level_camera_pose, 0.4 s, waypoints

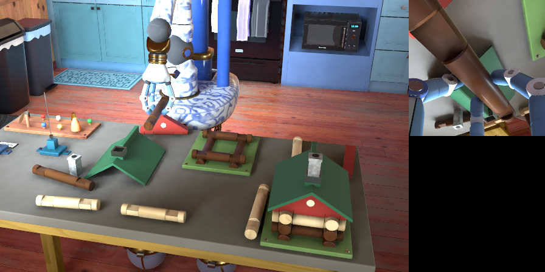R -158 578 1361, -7 96 -25, 35 -22 -91, 35, tips 0 -24 145, 25 14 146, -20 12 145. Base. Camera 710, 0 44 90, 100 0 0
R461644590493596475535478409035t500500500i500500500m500500500 B500500500

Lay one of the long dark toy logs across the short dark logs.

R494655583494596472532475408020t500503499i491493497m502502500
